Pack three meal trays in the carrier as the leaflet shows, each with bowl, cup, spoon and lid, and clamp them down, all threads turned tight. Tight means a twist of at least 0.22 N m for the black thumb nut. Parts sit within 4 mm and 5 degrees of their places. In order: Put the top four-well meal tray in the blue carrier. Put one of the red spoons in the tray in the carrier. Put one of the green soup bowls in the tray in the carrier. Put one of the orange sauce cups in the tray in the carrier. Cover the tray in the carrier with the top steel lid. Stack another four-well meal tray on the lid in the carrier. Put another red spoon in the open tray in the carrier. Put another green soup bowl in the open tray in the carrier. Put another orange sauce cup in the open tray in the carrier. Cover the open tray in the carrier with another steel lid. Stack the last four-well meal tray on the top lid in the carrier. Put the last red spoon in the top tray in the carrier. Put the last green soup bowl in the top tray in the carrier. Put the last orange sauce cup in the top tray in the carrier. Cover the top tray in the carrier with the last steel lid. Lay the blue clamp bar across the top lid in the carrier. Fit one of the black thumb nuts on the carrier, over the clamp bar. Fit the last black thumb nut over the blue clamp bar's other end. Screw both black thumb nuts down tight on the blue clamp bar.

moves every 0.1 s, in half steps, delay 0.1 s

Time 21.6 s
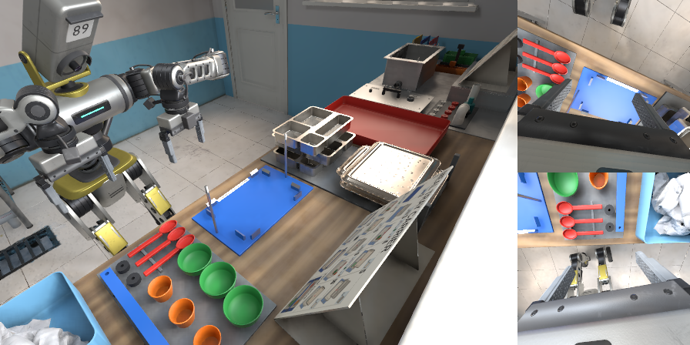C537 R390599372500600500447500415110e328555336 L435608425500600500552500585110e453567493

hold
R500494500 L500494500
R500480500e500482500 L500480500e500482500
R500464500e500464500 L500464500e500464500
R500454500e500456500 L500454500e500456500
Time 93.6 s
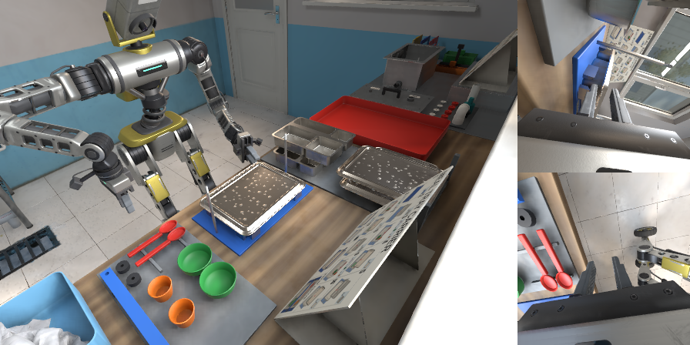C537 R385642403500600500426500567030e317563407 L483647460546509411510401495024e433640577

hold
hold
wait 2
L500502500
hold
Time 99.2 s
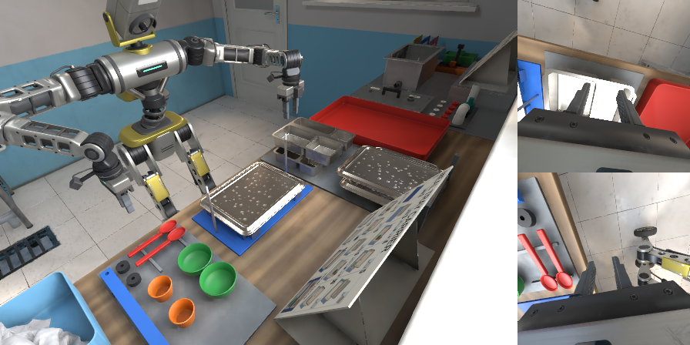C537 R385642403500600500426500567030e317564407 L518627511500600500567500574048e492586577

B524500500
B539500500
B549500500
B551500500
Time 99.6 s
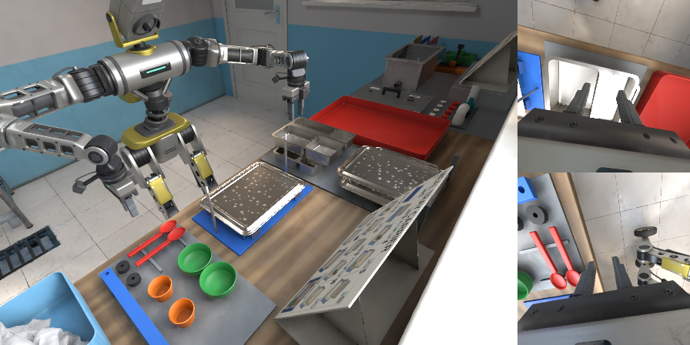C537 R394642395500600500426500567030e328564397 L527627503500600500568500574048e503586567

B545500500
B533500500
B517500500
hold
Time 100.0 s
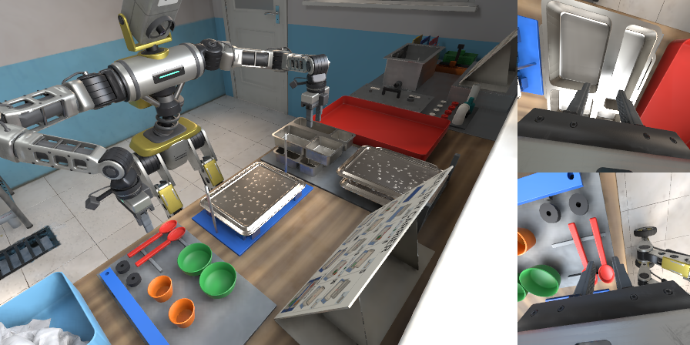C537 R406642383500600500426500567030e338563387 L539627491500600500568500574048e513586557

hold
hold
hold
hold
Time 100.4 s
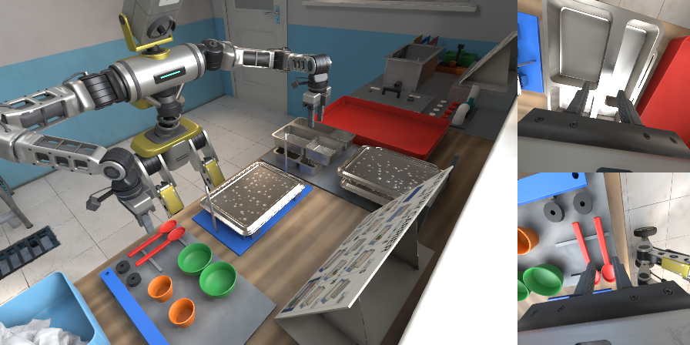C537 R407642382500600500426500567030e338563387 L539627491500600500568500574048e513586557

hold
L500512502
L498524502
L498538504
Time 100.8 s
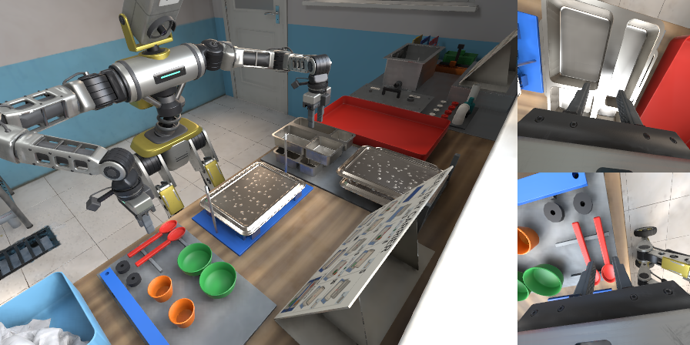C537 R407642382500600500426500567030e338563387 L539628491500600500568500574048e513586557

L500546504
L500546502
L500542500
L500536500
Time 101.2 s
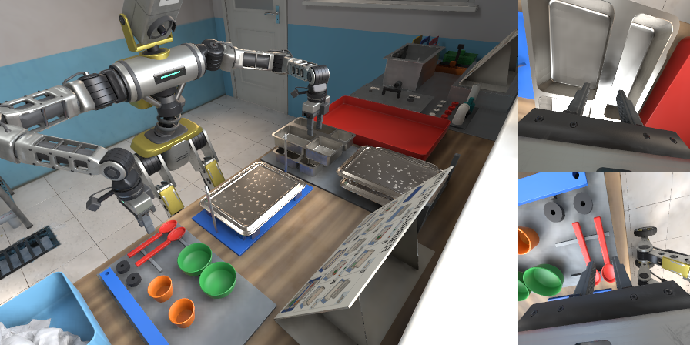C537 R407642382500600500426500567030e338563387 L539637491500600500568500574048e512589558

L500526500
L498514500
L500506500
L500502500
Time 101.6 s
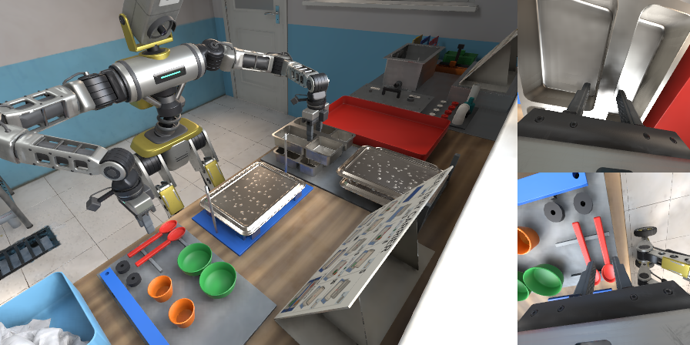C537 R407642382500600500426500567030e338563387 L539643491500600500568500574048e512591558

hold
L500500500500502500460
L500500500500502500460
L500500500500500500460
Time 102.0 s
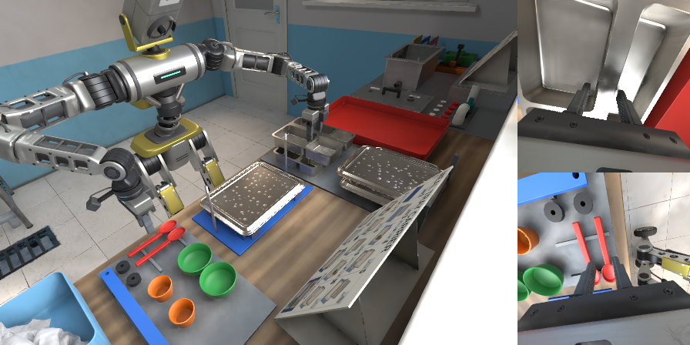C537 R407642382500600500426500567030e338563387 L539643491500600500568500573040e512591558

hold
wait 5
L498500502
hold
hold
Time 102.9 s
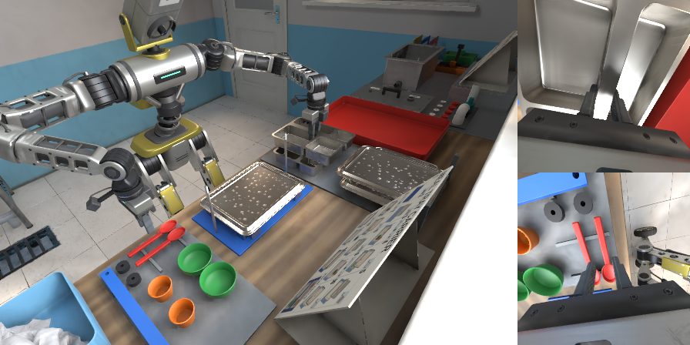C537 R407642382500600500426500567030e338563387 L539643492500600500568500573024e512591558

L500500500
L500498500
L500488500
L502472498
L507444491500506500500
L510420481500512500500
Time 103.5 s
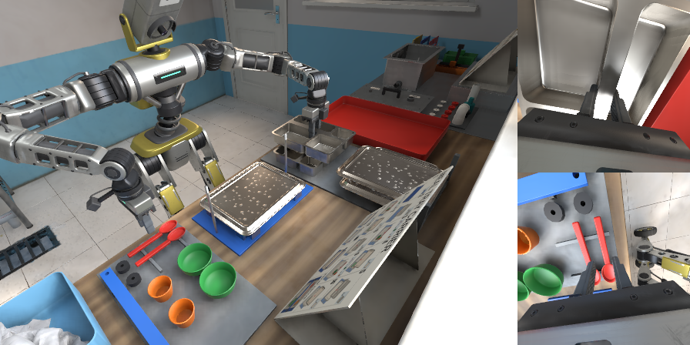C537 R407642382500600500426500567030e338564387 L539639491500600500568500573024e512590558

L518406470498520500500
L521402458498528500500e521466446
L519404448500532500500e522450436
L514408439500534498500e518438438
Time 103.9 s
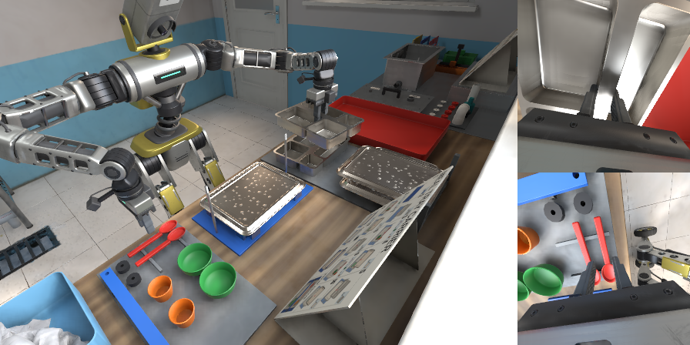C537 R407642382500600500426500567030e338563387 L544617482499600501582500557024e517582546

L503416432498536500500e512434437
Re500496500 L491424424498536500500e507432432
Re502498500 L476438416498536500500e501434430
L463452411498536498500e493452429
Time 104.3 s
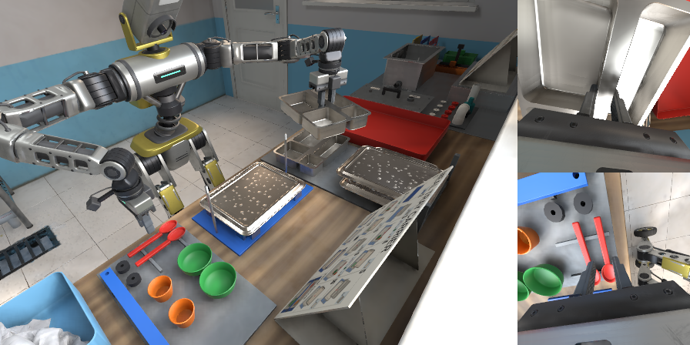C537 R407642382500600500426500567030e339563387 L543603469499600501593500536024e518571535

L451464407498534498500e487456426
L443474408500532500500e481466423
L441480410500530500500e478478419
L437490411500530500500e474488420
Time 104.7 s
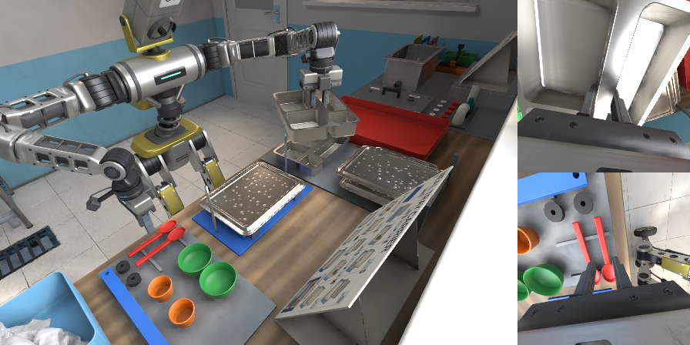C537 R407642382500600500426500567030e338563387 L530595446500600501600500508024e514560513

L433494411498532502500e469492424
L430498415498532502500e465494427
L430506419500532500500e459498428
L427516424500534500500e456502430
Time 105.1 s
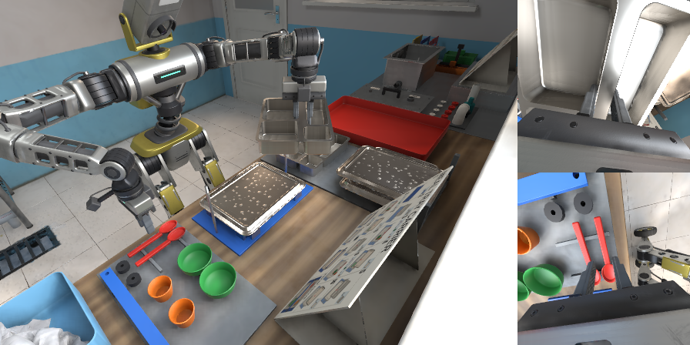C537 R407642382500600500426500567030e339563387 L515596427500600501599500483024e506559496

L425530436498536500500e465512445
L427544453498536500500e475522461
L431562471500536500500e486532480
L435576486500536502500e497538492
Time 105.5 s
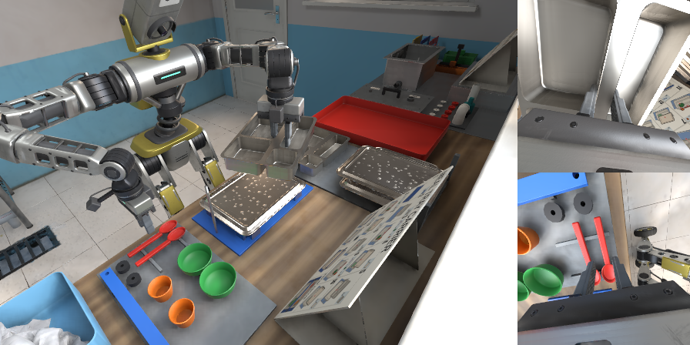C537 R407642382500600500426500567030e338563387 L499606416501600500590500457024e500563487

L441586501500536502500
L448590510500532500500
L458588511500526500500
L468576510500518502500
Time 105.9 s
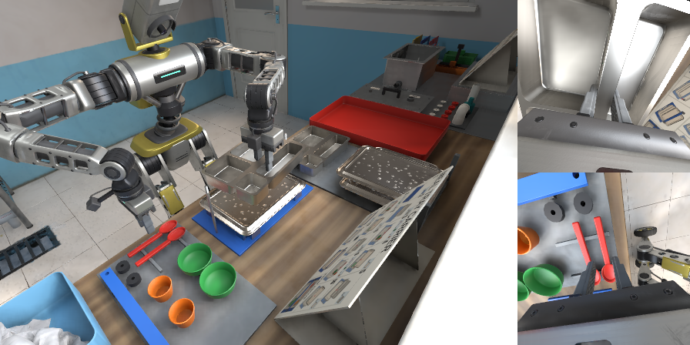C537 R407642382500600500426500567030e339563387 L488625417501600500577499436024e501574488

L483554508500510502500
L493534505500506500500
L498514502500502500500
hold
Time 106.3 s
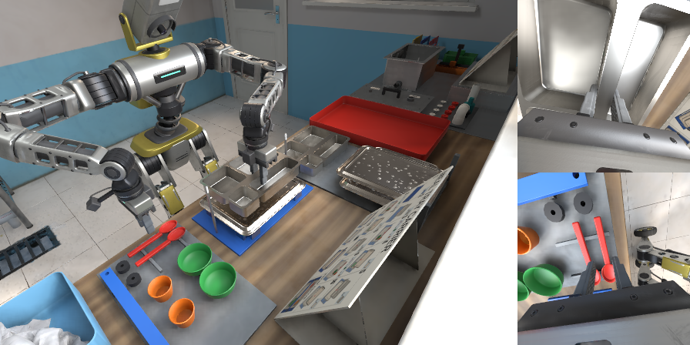C537 R407642382500600500426500567030e339563387 L485635418501600500573500432024e501579489

hold
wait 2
R498510502e500512500 L500502500500500502500
R498520504e496518500 L502508498
R498530504e502520498 L502516498502500502500
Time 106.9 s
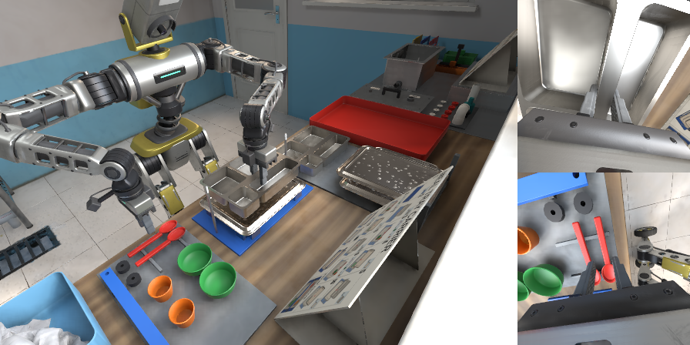C537 R407642382500600500426500567030e339563387 L485635418500600500574500432024e501579489

R498538502 L500520500e498504500
R498540502 L500522502
R500536500 L502516500
R500528500 L500514500
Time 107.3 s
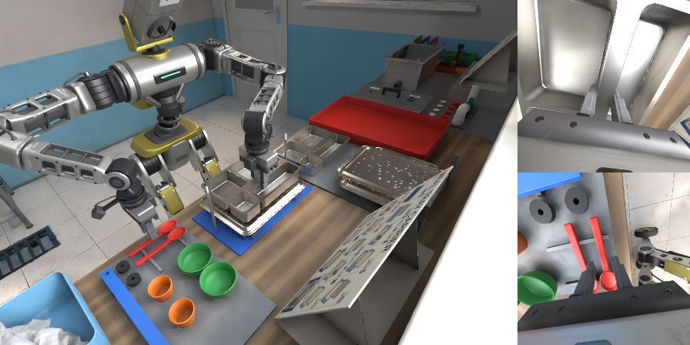C537 R406651383500600500426500567030e341567386 L486640418499600500574501432024e501581489

R498520500 L500510500
R498512502
R500506500 L500500500
hold
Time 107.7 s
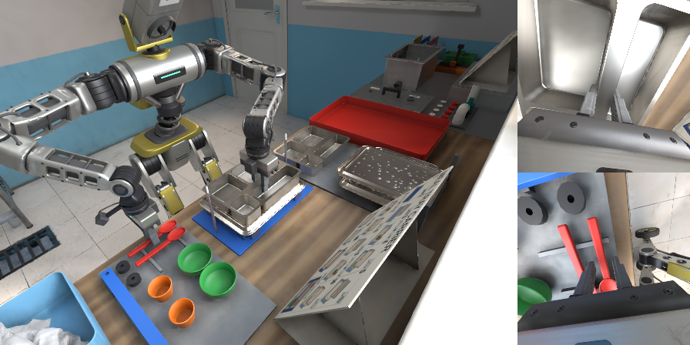C537 R406655383500600500426500567030e341568385 L486642418499600500574501432024e500582489

R500500500
hold
R500500500500500500470
R500500500
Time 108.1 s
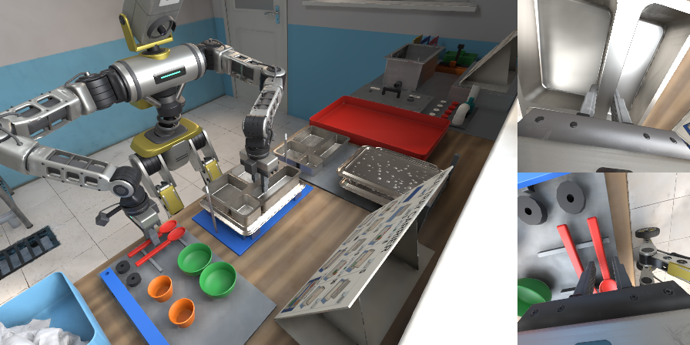C537 R406655383500600500426500567013e341568385 L486642418499600500574501432024e500582489

hold
hold
L500500500500500500520
hold
hold
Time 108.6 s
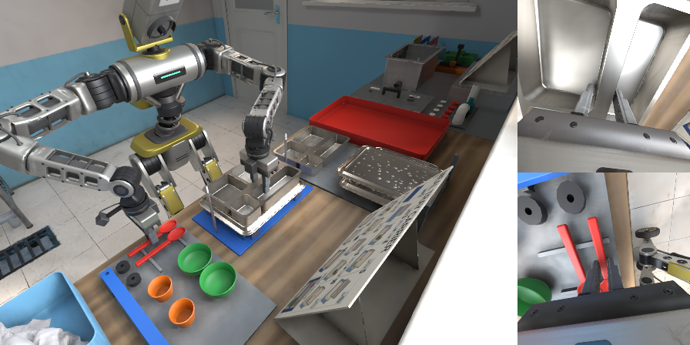C537 R406655383500600500426500567013e341568385 L486642418500600500574500432044e500582489

hold
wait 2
R500488500 L498488502
R500474502 L500474502
R505454507 L500456500
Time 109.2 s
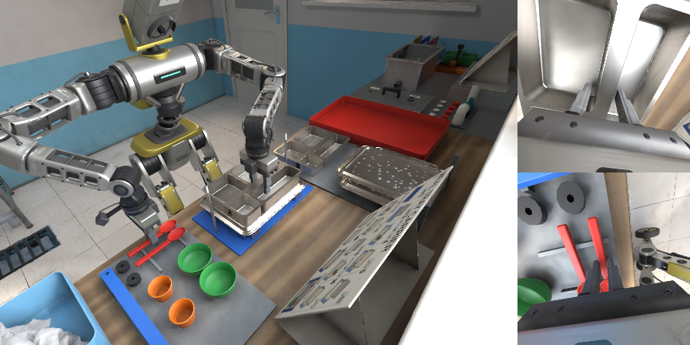C537 R406654383500600500426500567013e341568385 L486641418499600500574501432044e500582489

R516440516 L504446500
R532430532 L521448509496500498500
R546428548 L542456517493500493500
R555432557 L569468531489500489500
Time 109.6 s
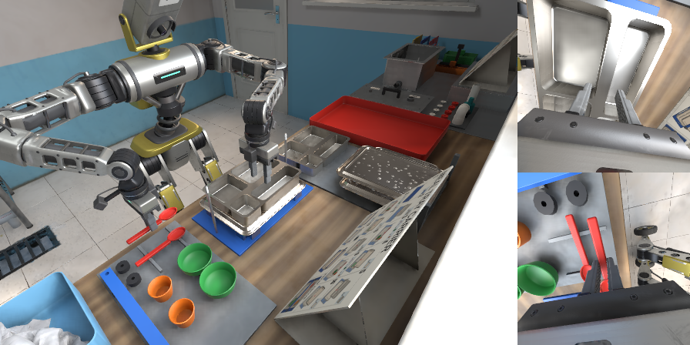C537 R410642387501600500426501567013e341565386 L488631419500600499574499432044e502577490

R559438560 L590476540486500484500e544482568
R563442558 L597480546486500484500e543480576
R567444557e579458494 L597480548484500482500
R572448555 L594478554484500482500
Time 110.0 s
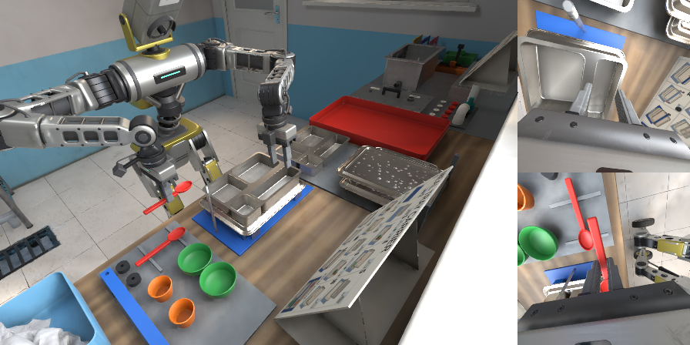C537 R422628399500600500426500567013e354558383 L505625427511599490573485433044e511573504

R576452552500502500500 L589476562484500482500
R581460548 L582476569482500482500
R587466543 L575476574482500482500
R594476536 L571478579484498482500
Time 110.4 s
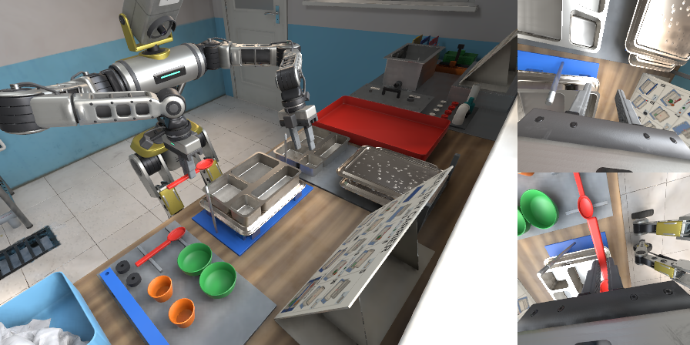C537 R442617412500600500426500568013e379550385 L527619442526593475569464437044e518572531

R599486529e597488530 L566478583484498482500
R602498521e594498534 L562478586484500482500
R603506513e590508538 L560478586484500482500
R602516505e588518541 L554480579486500482500
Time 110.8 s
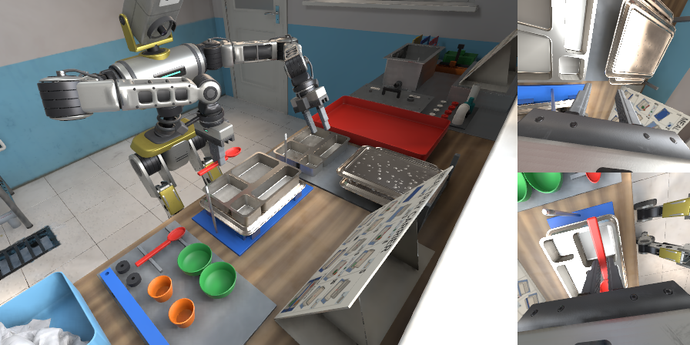C537 R463614418499600500426500568013e400549392 L541614461539585464563447443044e516572555

R601524499 L546482570488500484500
R600530492 L532488550491500491500
R596536490 L518492531495500495500
R582544488 L508496513
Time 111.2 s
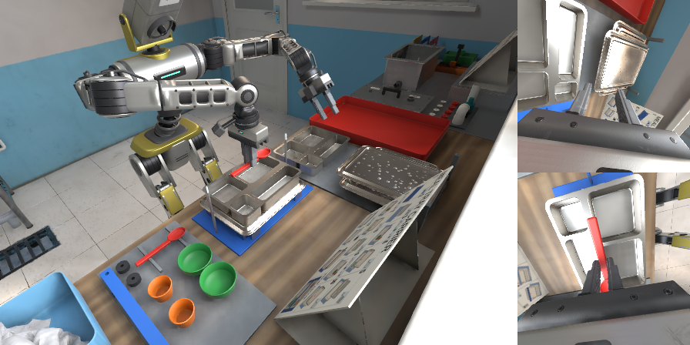C537 R483619418499600500426499568013e414554400 L549611473546578458558438447044e511571567

R564546490
R537540491
R515530492
R505516495
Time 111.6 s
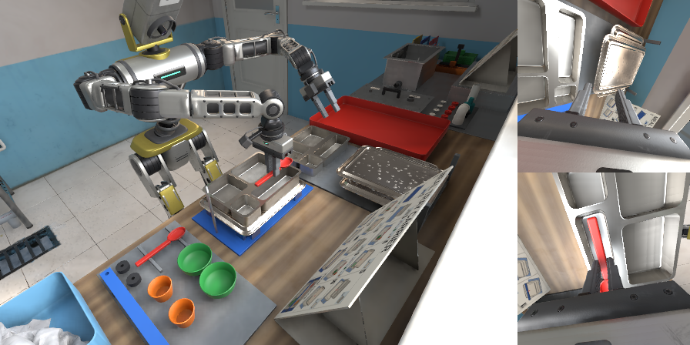C537 R497628417499600500426499568013e426563411 L550610475547577457557437448044e510571569

hold
hold
hold
R498510498
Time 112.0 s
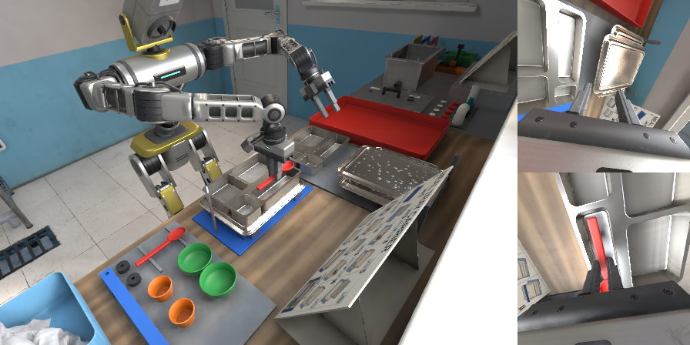C537 R497630416500600500426500568013e426564411 L550610475547577457557437448044e510571569

R498522498502502500500
R498534498
R500540498
R500542500
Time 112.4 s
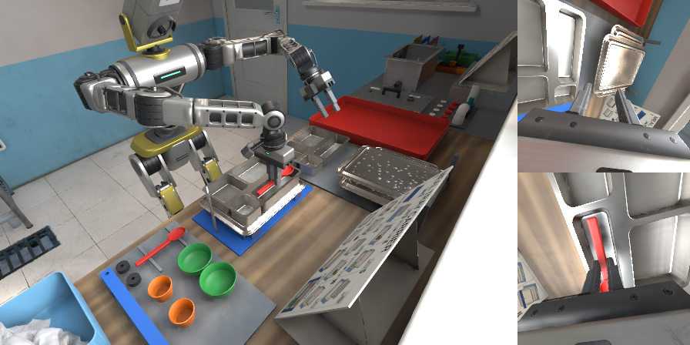C537 R497635416500600501427499568013e426567411 L550610475547577457557437448044e510571569

R500538500
R500530500
R500522500
R500514500
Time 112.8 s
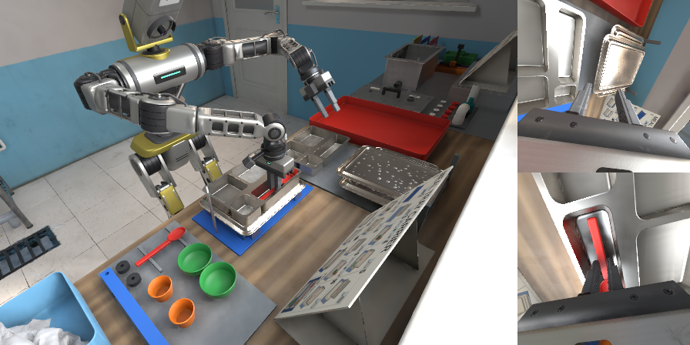C537 R497643416500600501427499568013e427572412 L550610475547577457557437448044e510571569

R500506500
hold
R500500500500502500510
R500500500500502500506
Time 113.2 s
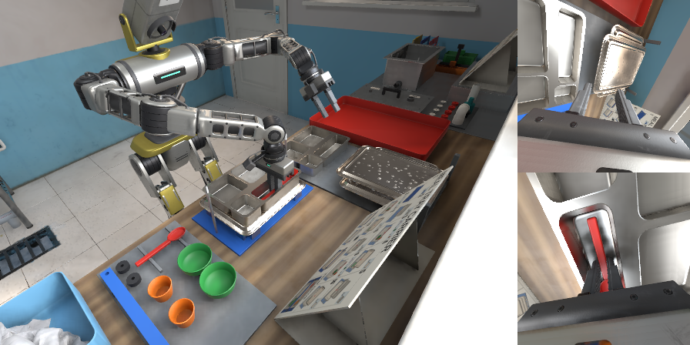C537 R497644416500600500427500568013e427572412 L550610475547577457557437448044e510571569

R500500500500500500500
hold
hold
hold
R500488500 L503498494497500496520
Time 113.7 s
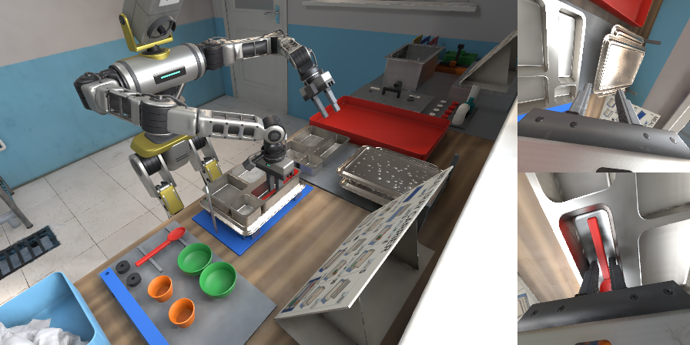C537 R497644416500600500427500569019e427572412 L550610475547577457557437448044e510571569

R500472500 L505500489495500493500
R500454498 L506522481489500489500
R498446498500498500500 L507544473484500484500
R490448485500492500500 L509556463481500477500
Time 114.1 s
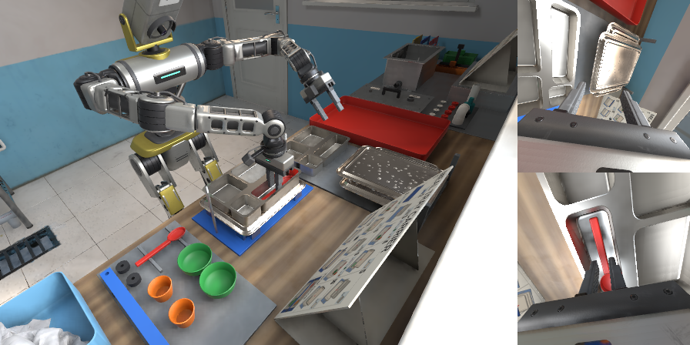C537 R497637416500600500427500569019e426567411 L552613472552571453553430452064e510573569

R478456467500484500500 L509560457477500475500
R465472443500474500500 L506564454475500473500
R452486430500466500525 L502566454475500473500e506552465
R445494423500462502500 L506562454479500477500e505554460
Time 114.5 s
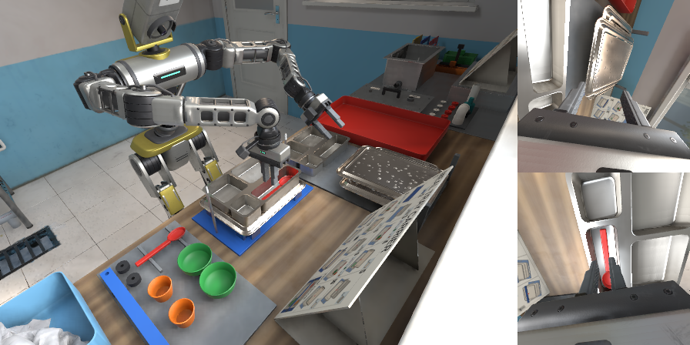C537 R493629409500600500420500559019e421564405 L553625464562554443540416464064e511580565

R443496422500462502500 L511554457484500484500e503550458
R441498424500462500500 L516538470491500491500
R437498424502462500500 L515518480497500496500
R433500427500462500500 L509504491
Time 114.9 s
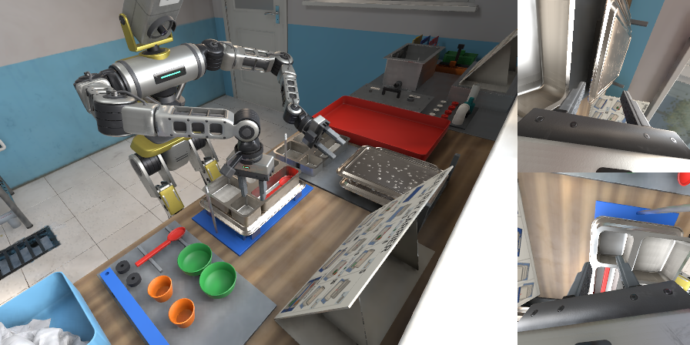C537 R478628390500600500405500531044e405563392 L556637455568539438529408474064e512591556

R430504433500462500500e436496466
R425508436500462500500e433494469
R421512440500462500500 L500500500
R416516443500462500500
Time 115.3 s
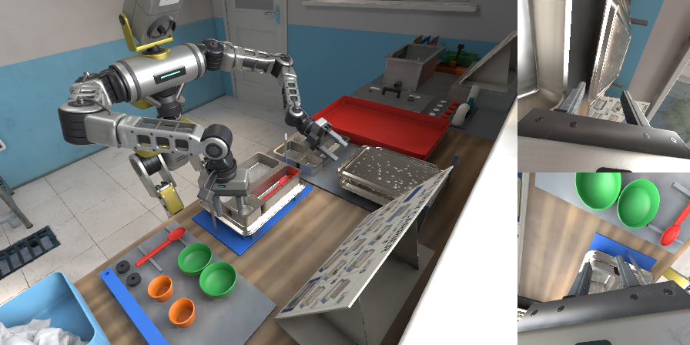C537 R465629377500600500400500506044e394562387 L557637454568538437528408475064e512591555

R416520447500462502500
R425530454500466502500
R436538464500472500500
R460536479500484500500
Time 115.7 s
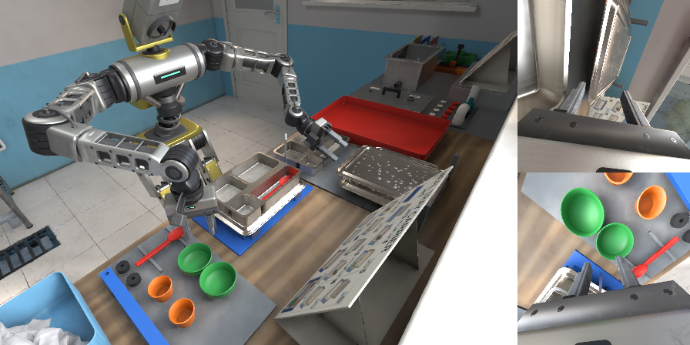C537 R445635364500600500403500476044e376565382 L556637454568538438528408475064e512591555

R483528490500494500500
R496516498
hold
hold
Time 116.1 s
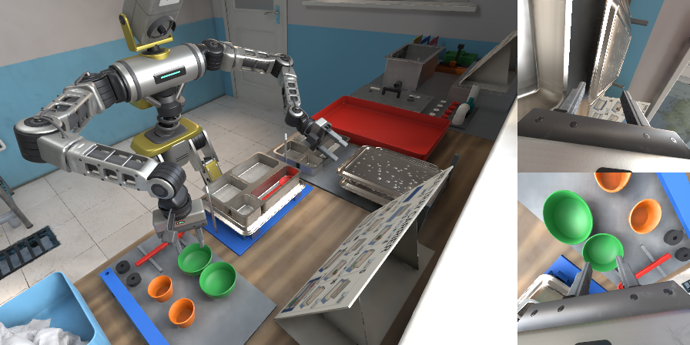C537 R442639362500600500404500471044e374567381 L557637454568538438528408475064e512591555

hold
R502510500500500502500
R502520500
R502532500
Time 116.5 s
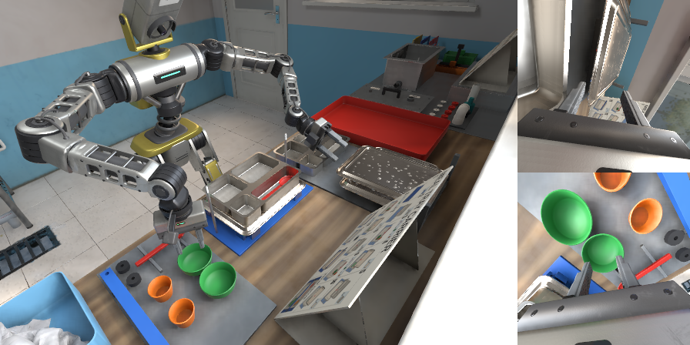C537 R442642362499600500404499471044e375568381 L557637454568538438528408475064e512591555

R502538500498498500500
R502540500
R500536500500500500500
R500530500
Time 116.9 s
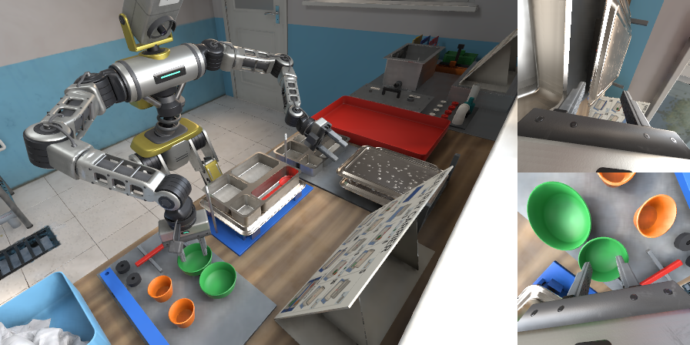C537 R442649362499600500405499470044e376571382 L556637454568538438528408475064e512591555

R500522500
R500512500
R500506500
hold
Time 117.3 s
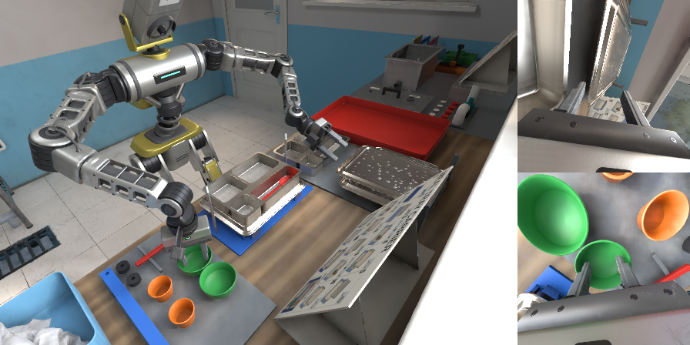C537 R442653362499600500405499470044e377573382 L556637454568538438528408475064e512591555

R500500500500500500513
hold
hold
hold
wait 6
